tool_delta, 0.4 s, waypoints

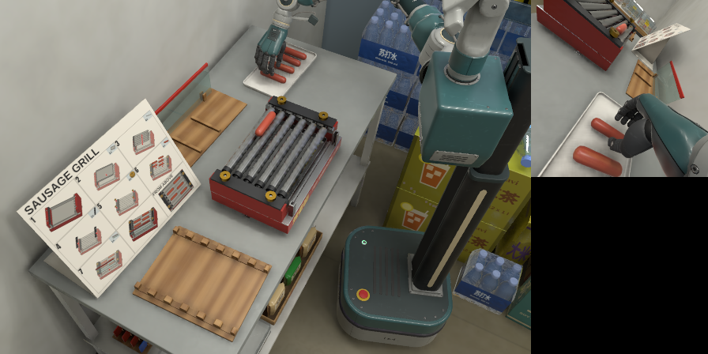R 39 1142 1347, 0 100 0, -52 0 -85, 33, tips 15 23 125, 21 71 126, 4 71 126, -13 71 122, -28 73 109. Base. Camera 1196, 1 79 61, 100 -1 0

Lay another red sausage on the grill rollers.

R499500525500500500500t500500500i500500500m500500500r500500500l500499500 B500500500
